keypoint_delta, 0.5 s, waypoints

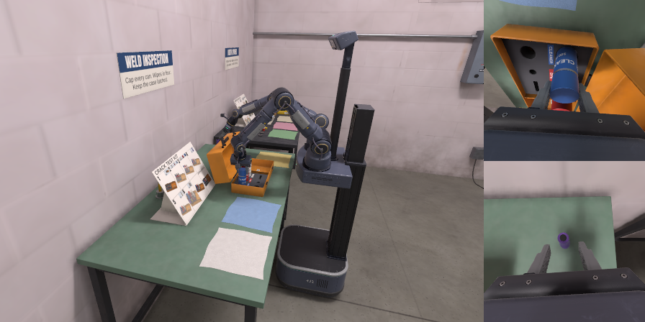R -143 671 1992, -54 84 10, 17 0 99, 50. L 20 682 1408, 12 91 41, -97 2 25, 43. Base. Camera 804, 1 40 92, 100 -2 0

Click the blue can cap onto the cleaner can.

R499500500501500500501500500 L501514503509500497498499499 B500500500
